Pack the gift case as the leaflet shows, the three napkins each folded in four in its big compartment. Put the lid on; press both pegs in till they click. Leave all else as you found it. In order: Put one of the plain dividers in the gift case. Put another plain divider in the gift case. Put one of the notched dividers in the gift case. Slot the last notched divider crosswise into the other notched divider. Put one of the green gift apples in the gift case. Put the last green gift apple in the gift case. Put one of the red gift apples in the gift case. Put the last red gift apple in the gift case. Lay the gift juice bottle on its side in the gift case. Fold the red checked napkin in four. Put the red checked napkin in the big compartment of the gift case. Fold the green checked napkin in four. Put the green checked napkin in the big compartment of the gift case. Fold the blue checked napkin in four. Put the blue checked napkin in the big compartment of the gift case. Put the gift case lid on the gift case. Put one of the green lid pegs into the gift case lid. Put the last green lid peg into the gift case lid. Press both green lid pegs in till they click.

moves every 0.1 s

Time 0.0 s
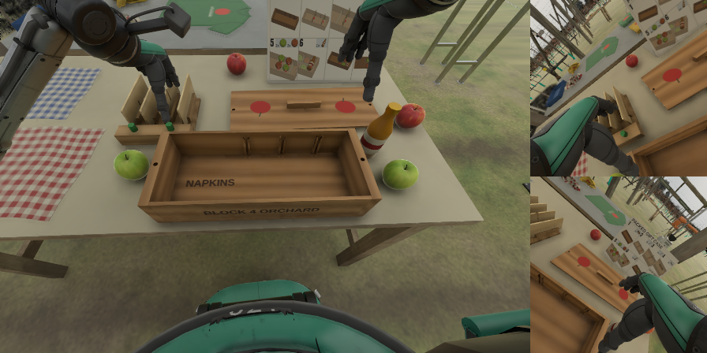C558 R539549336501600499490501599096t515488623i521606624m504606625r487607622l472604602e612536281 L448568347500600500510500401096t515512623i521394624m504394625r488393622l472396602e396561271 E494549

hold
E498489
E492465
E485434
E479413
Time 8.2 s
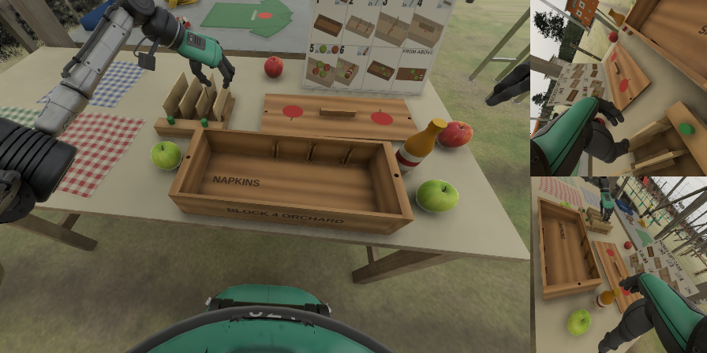C556 R603553307500600500440500580096t515488623i521606624m504606625r487607622l472604602e631522208 L469585384502594535400502500026t516471623i523431625m506430624r490460566l479461559e420559293 E503549

R506500497500497500500 L499503507503510502500t500496500i500502500m500503500
R504500498 L499501505502507501500t499510502i501496501m500498501r500500501l500500501
R502499498500499500500 L499500502m500499501
Lt500506501
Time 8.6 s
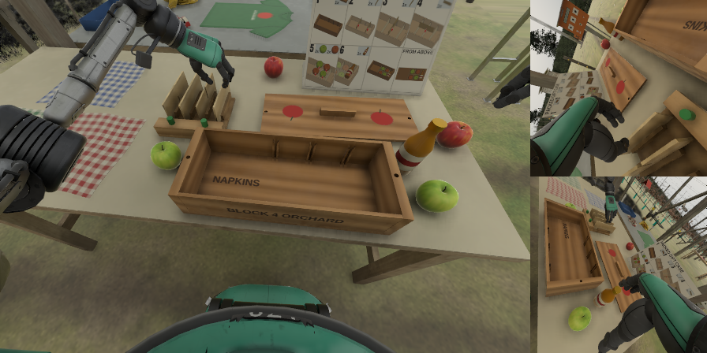C556 R605553306500600500438500578096t515488623i521606624m504606625r487607622l472604602e630522208 L469585386504593537401500511029t515474624i524431625m506430625r490460566l479461560e424557295 E503549

hold
hold
L500501500
L499503500t500491499i499503500m500504499r500500499l500500499
R500500500 L499505500t500497500i500501500m500503500r500499500l501500500
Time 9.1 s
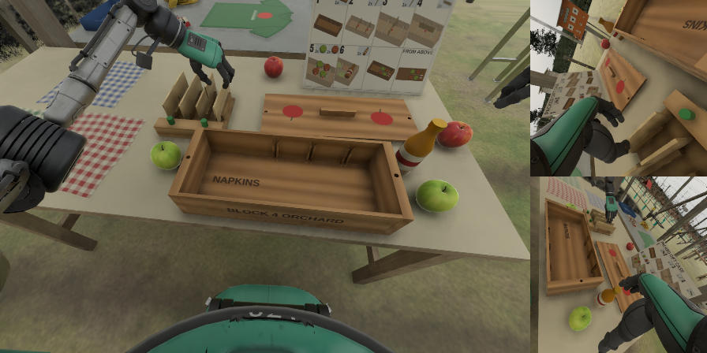C556 R605553306500600500437500578096t515488623i521606624m504606625r487607622l472604602e630522208 L468586386504593537401500511029t515475624i524430625m506431625r490460566l478461559e424557295 E503549

L499506500t500497500i500504500m500504500r500499500
L499506500t500493499m500504499
L500506500t502476492i499511497m500511495r500500497l500500498
L500506500t500499500i500501500m500501500r500501500l499500500
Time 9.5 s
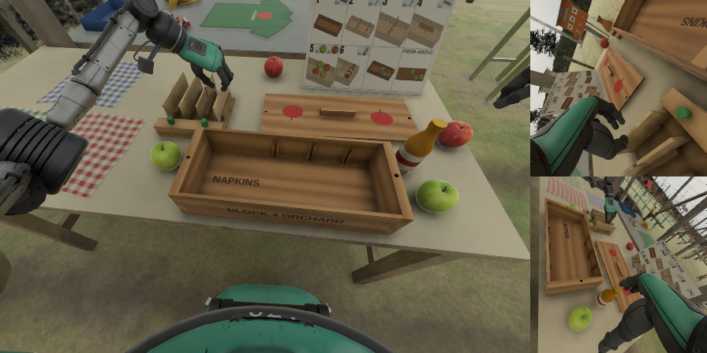C556 R605553306500600500437500578096t515488623i521606624m504606625r487607622l472604602e630522208 L468589386504593537401500511011t516463622i523437624m506438623r490459565l479461559e424558295 E503549

L500506499t500496499i500503500m500503500r500500498l500499498
L499506499t499513504i501496502m500495503r500500502l500500501
L499505500i500498501
L499505500
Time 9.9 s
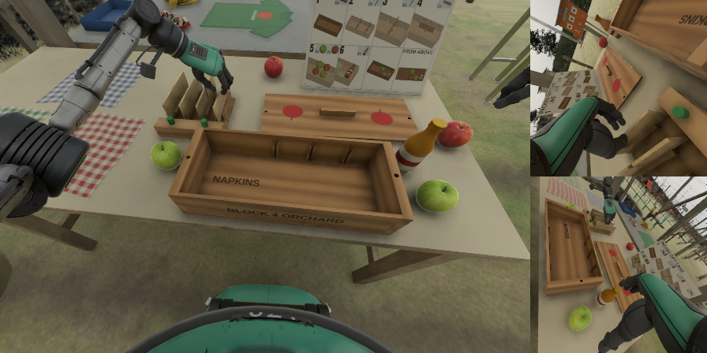C556 R605553306500600500437500578096t515488623i521606624m504606625r487607622l472604602e630522208 L468591386504593537401500511017t515468624i524436625m506436625r490460566l478461559e424559295 E503549

L500505500
L499506500
L499506500
L500506500
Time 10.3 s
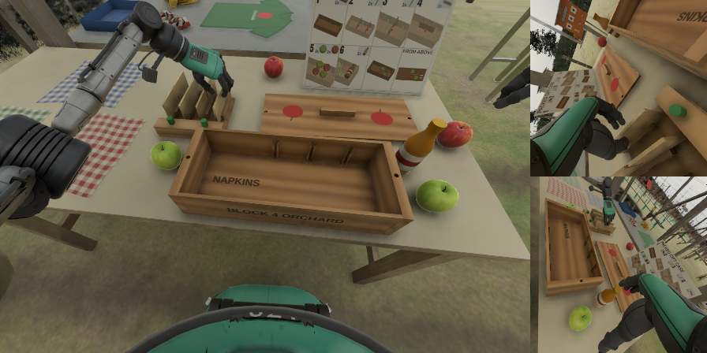C556 R605553306500600500437500578096t515488623i521606624m504606625r487607622l472604602e630522208 L468593386504593537401500511020t515471624i523435625m506435625r490460566l478461559e424560294 E503549

L500506500
L500506500
L500506500
L500506500
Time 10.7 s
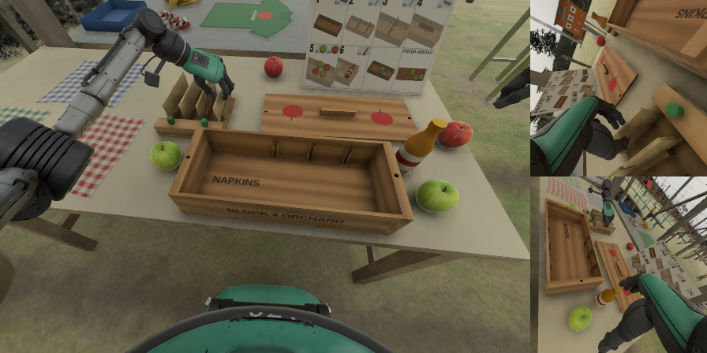C556 R605553306500600500437500578096t515488623i521606624m504606625r487607622l472604602e630522208 L468596386504593537401500511020t515471624i523435625m506435625r490460566l478461559e424561294 E503549

L500506499
L500506499
L500505500
L499506500
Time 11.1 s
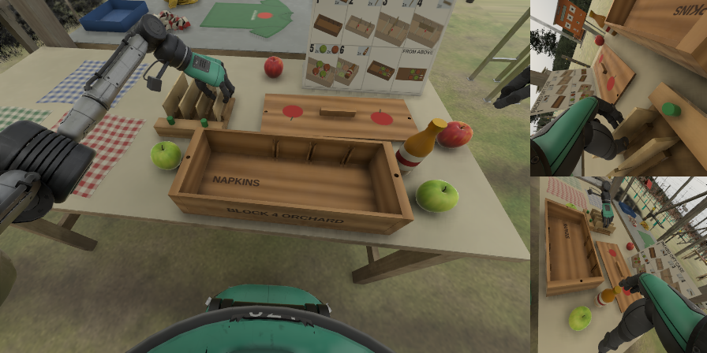C556 R605553306500600500437500578096t515488623i521606624m504606625r487607622l472604602e630522208 L468599386504593537401500511020t515471624i523435625m506435625r490460566l478461559e425562294 E503549

L500505500
hold
L500501500
hold
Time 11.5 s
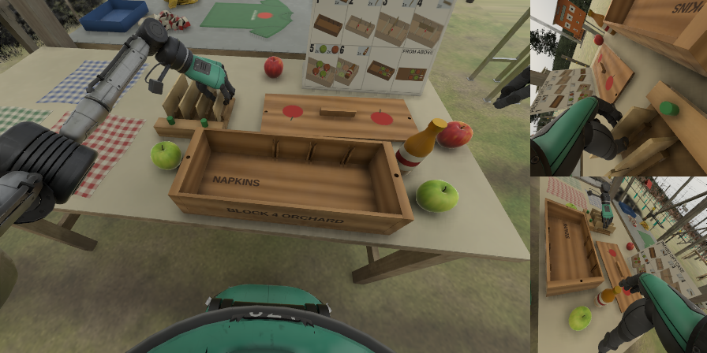C556 R605553306500600500437500578096t515488623i521606624m504606625r487607622l472604602e630522208 L468600386504593537401500511020t515471624i523435625m506435625r490460566l478461559e425562294 E503549

hold
Lt500499500i500501500m500501500
Lt500495500i500505500m500505500
hold
Lt500495500i500505500m500505500
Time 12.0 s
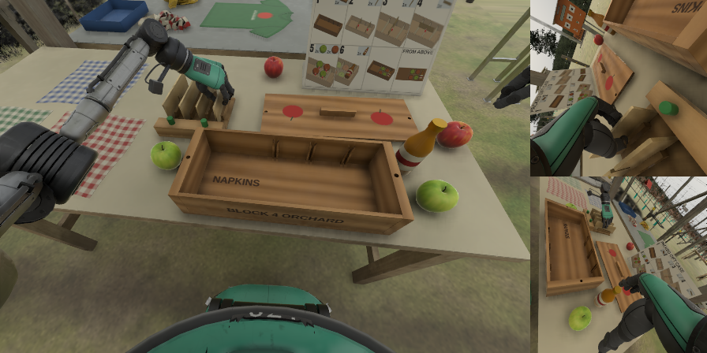C556 R605553306500600500437500578096t515488623i521606624m504606625r487607622l472604602e630522208 L468600386504593537401500511013t515467624i523439626m506439626r490460566l478461559e425562294 E503549

Lt500496500i500505500m500505500
Lt500496500i500505500m500505500
Lt500496500i500506500m500506500
Lt500496500i500506500m500506500
